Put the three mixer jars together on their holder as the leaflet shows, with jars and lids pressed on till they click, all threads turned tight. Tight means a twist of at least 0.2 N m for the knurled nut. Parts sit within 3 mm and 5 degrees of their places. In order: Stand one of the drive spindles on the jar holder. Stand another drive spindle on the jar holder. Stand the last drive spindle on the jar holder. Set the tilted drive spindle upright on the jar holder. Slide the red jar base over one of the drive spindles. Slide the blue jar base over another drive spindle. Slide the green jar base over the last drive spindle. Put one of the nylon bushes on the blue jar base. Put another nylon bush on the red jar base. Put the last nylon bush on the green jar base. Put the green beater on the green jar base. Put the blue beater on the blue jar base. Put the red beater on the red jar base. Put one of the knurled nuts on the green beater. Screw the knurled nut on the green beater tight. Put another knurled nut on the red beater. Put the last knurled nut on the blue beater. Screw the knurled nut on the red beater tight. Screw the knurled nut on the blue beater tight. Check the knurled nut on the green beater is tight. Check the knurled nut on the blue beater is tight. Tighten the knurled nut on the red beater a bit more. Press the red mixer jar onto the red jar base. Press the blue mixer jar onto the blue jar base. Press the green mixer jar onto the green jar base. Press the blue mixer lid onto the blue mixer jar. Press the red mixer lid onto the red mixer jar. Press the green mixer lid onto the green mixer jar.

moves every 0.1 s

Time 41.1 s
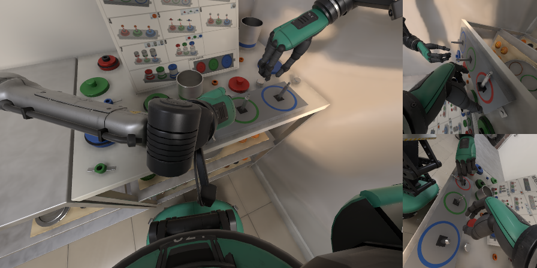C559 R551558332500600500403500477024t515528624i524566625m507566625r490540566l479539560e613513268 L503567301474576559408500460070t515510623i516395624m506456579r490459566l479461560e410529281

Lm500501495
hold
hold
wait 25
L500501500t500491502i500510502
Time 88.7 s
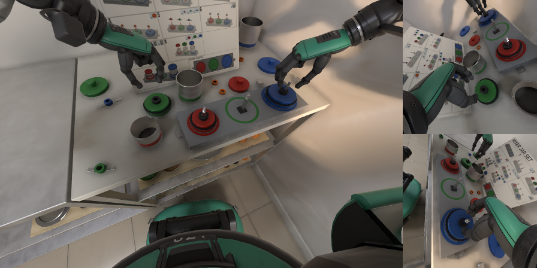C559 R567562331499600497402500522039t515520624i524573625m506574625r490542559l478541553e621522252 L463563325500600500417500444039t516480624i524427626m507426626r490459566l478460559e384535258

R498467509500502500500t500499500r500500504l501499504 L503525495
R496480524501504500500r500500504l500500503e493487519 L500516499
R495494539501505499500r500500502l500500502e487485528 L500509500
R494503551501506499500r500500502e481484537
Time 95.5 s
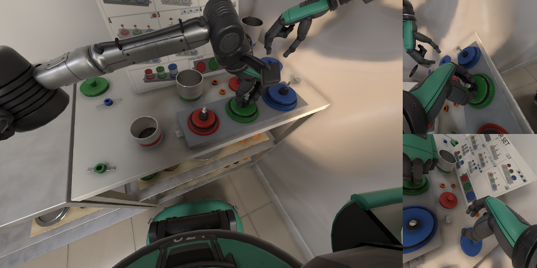C559 R563557361500600500406500534039t515520624i524574625m506574625r490540566l479539560e608513275 L532569317502600498412501452019t515472624i524437625m505438625r490457556l478458551e428535286

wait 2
Rt500497501i499505502m500496498
Rt500487502i497515502m499483488
Rt500477500i495525500m499471468
Rt500474498i494525497m500477459
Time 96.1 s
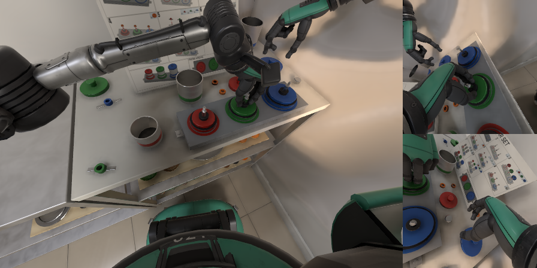C559 R563557361500600500406500534051t515507626i521590628m505554610r490540566l479539560e608513275 L532569317502600498412501452019t515472624i523437625m505438625r490457556l478458551e428535286

Rt500481497i494515496m501489465
Rm501498485
Rm500499494
Rm500500497
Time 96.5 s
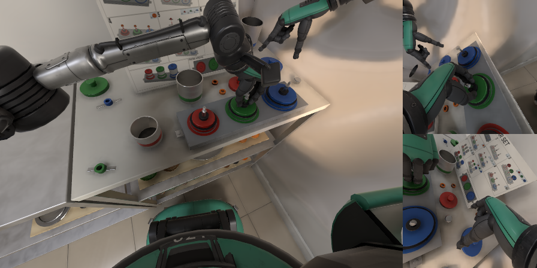C559 R563557361500600500406500534069t515488623i515601625m506543577r490540566l479539560e608513275 L532569317502600498412501452019t515472624i523437625m505438625r490457556l478458551e428535286

R500500501500501500500t500502500i500498500 Lt501483495i499510497m500507497
R498503509500505500500t500508501i500493500 L500500499500499500500t500494499i500503499m500502499
R495508518499510501500t500513501i500491500 L500500499500498500500t500501500i500499500m500499500e499496500
R493513525499517502500t500513499i500493498 Lt500501500i499499500m500499500
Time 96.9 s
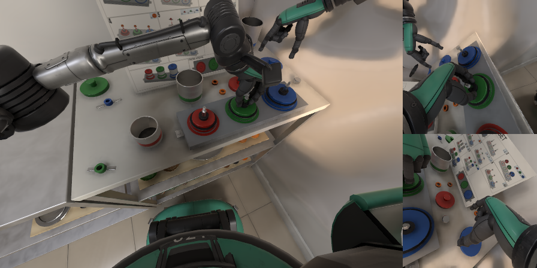C559 R562559365499600499409500541057t515496624i515593626m506543574r490540566l479539560e606514277 L532570317502600498413501451022t514473625i524436626m505437625r490457556l478458551e428534286

R492515530500523503500t500512493i500491490 Lt501502500i499498500m500499500
R490516532501526503500t500513486i500488483 Lt501502500i500498500m500498500
R488516533500527503500t501511485i501490485e487497511 L500498500t501506500i500494500m500493500r500501501l500501501
R480519535498524503500t501510489i501491491 L500487500t501509500i500491500m500489500r501503503
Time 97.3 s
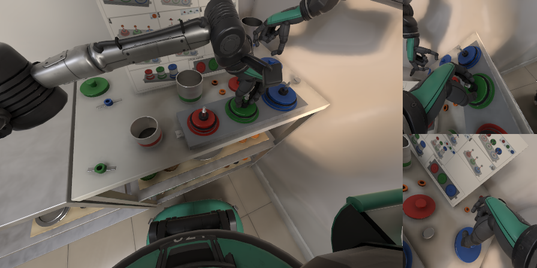C559 R558566378495600500429497570032t516514612i516578610m506543574r490540566l479539560e601514282 L532569317502600498413500451028t515476624i524433626m505433625r490458556l478459551e428534286

R473520536495519504500t500502497i500501501 L500475500t500507500i500493500m501492500r500502506l500501504
R471520531494516505500t500506498i501494498m500500498r500500498l500501498 L499467501t500502500m501497500
R474518523494514505500t500502499i500498499m500501500r500499500l501500500 L497467505t500499500r500500503l501501506
R483516514496510504500t500506498i501493497m500500499r500500499l501500499 L493476514r500500502
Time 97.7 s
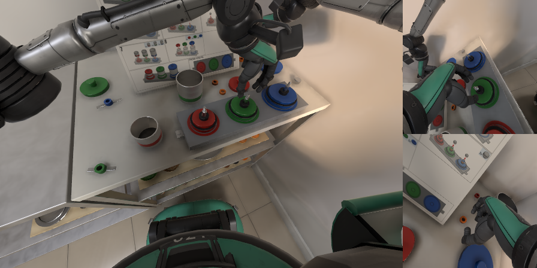C559 R547574390488599493448499586023t516520607i517572607m506544573r490540565l479539559e587517293 L531557318502600498413501451041t515481624i524426626m506426625r490460562l478460556e429528287

R492515506497506502500t500500499i500500501m500500501r500500501l500500501 L487488525501501500500r500500502l501501504
R498512502499503501500t500501500i500498500 L480497538r500500502e497498500
R499507501i500502500 L475502547501501501500r500500502e498499500
R500503500 L473503551r500500502e501500500
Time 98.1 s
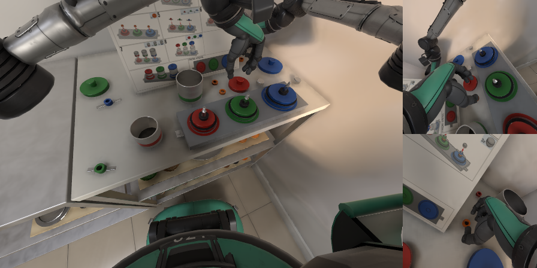C559 R544579392485598491453501588021t516522606i517571607m506544574r490540566l478539560e584520295 L524555333501600499412500452040t515481624i524426626m506426625r490460565l479461559e428527287

L474504550501501501500
L478504544
L482505534
L489508522
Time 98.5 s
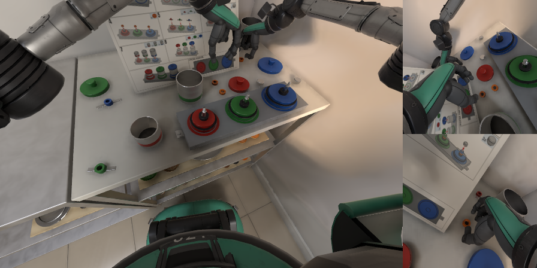C559 R544580392485598492453500588021t516522606i517572607m506544574r490540566l478539560e584520295 L514557351500600499412500453040t515481624i524426626m506426625r490460566l479461560e432528287

L494511511501500500500
L498510504
L499507501
hold
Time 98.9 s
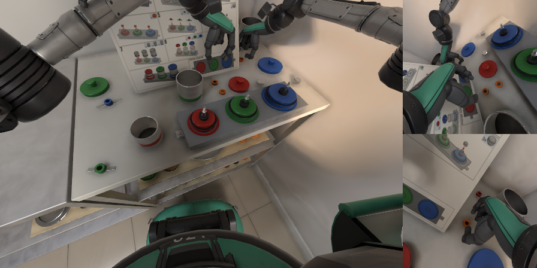C559 R544580392485598492453500588021t516522606i517572607m506544574r490540566l478539560e584520295 L513561354500600499412500453040t515481624i524426626m506426625r490460566l479461560e432530287

L500501499
hold
hold
R501509500
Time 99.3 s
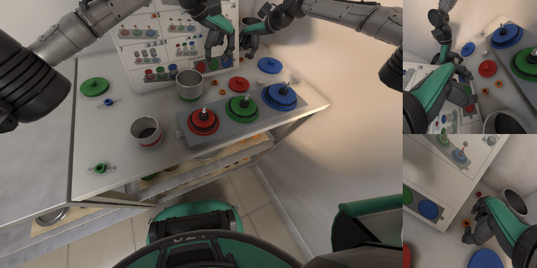C559 R544580392485598492453500588021t516522606i517572607m506544574r490540566l478539560e584520295 L513562354500600500412500453040t515481624i524426626m506426625r490460566l479461560e432530287

R502517500
R502517499
R501511500
hold
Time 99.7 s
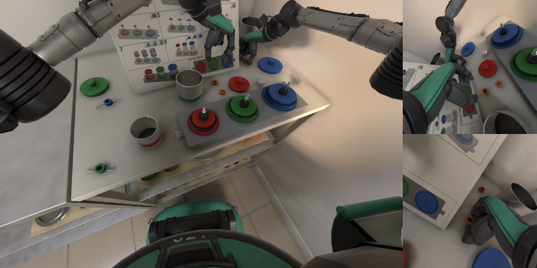C559 R545586392485598491453500588021t516522606i517572607m506544574r490540566l478539560e584523295 L513562354500600500412500453040t515481624i524426626m506426625r490460566l479461560e432530287

hold
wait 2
R500501499
R500502499e500499500
R500499500
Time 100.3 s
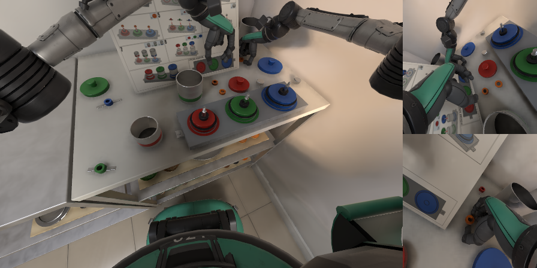C559 R545587392485598492453500588021t516522606i517572607m506544574r490540566l478539560e584523295 L513562354500600500412500453040t515481624i524426626m506426625r490460566l479461560e432530288

R500499500t501499500
hold
hold
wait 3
R500500500500499500500t500505500i500496500
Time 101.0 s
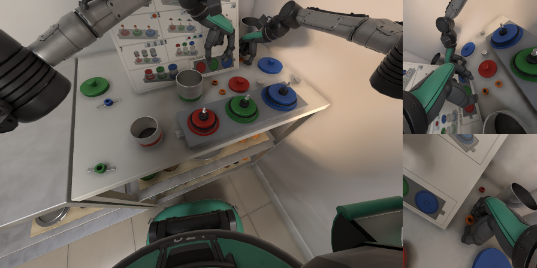C559 R545586392485598492453500588022t517521606i517572607m506544574r490540566l478539560e584523295 L513562354500600500412500453040t515481624i524426626m506426625r490460566l479461560e432530287

R499500499501498500500
R499500499i500496500
R500500500500499500500i500496500
R500500500t500501500i500496500
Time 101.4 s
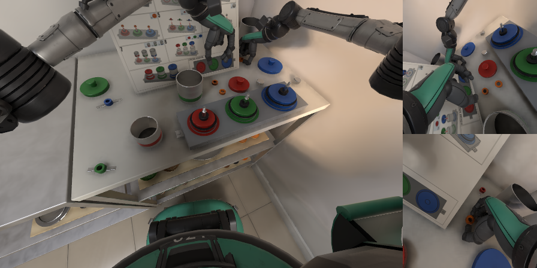C559 R545586392485599492451500587015t517526606i517568607m506544574r490540566l478539560e584523295 L513562354500600500412500453040t515481624i524426626m506426625r490460566l479461560e432530287

Rt500502500i500496500
Rt501503500i501496500
Rt501503500i501495500
Rt500499500i500499500
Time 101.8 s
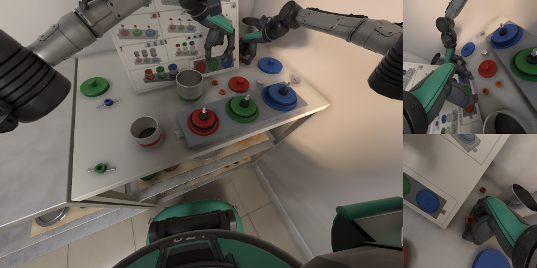C559 R545586392485599492451500587011t518528606i518564608m506544574r490540566l478539560e583523295 L513562354500600500412500453040t515481624i524426626m506426625r490460566l479461560e432530287

R500497499t500501499i500498499m500500499r500500499l501500499
R501486498t500504499i500497498m500500497r500500497l501500497
R503474494501500499500
R510469482503500496500t500505499i501495498m500500497r500500497l501500497
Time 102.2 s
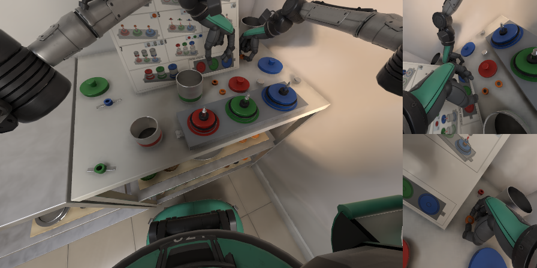C559 R545581391486599492451500587010t517529606i518563607m506544572r490540564l479539557e586520294 L513562354500600500412500453040t515481624i524426626m506426625r490460566l479461560e432530287

R516471467504499494500m500500497r500500497l501500498
R522473455504499494500m500500497r500500497l500500498
R525476447504499494500m500500497r500500497l500500498
R525478443502497495500e544493451 Le500500500
